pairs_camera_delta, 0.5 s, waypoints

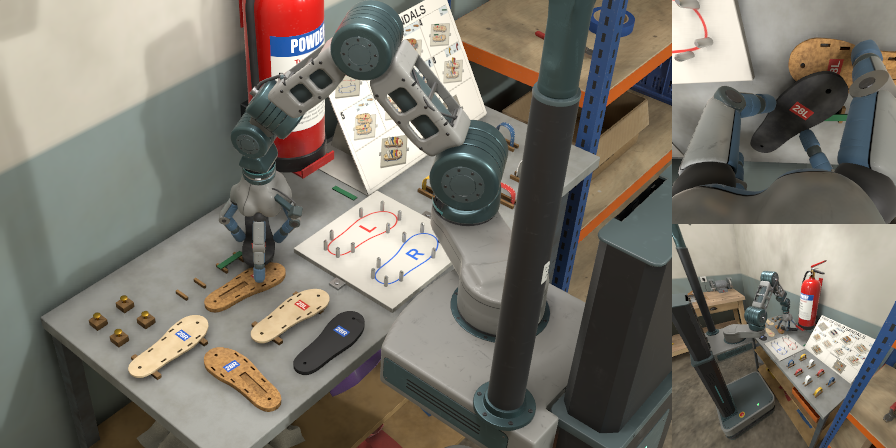R -137 21 1885, 0 69 73, -100 -2 2, 52, tips 0 -26 157, 103 0 153, 0 44 157, -102 0 154. Base. Camera 1263, 0 -77 -63

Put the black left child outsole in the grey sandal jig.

position x=+61 y=-12 z=+1 rotation rx=+0.4 ry=-29.1 rz=-23.7 grip=-15 thumb thumb_x=+0 thumb_y=+4 thumb_z=-2 index index_x=+0 index_y=+0 index_z=+0 middle middle_x=+0 middle_y=-8 middle_z=-2 ring ring_x=+0 ring_y=+0 ring_z=+0 | base forward=+0 left=+0 turn_left=+0.0
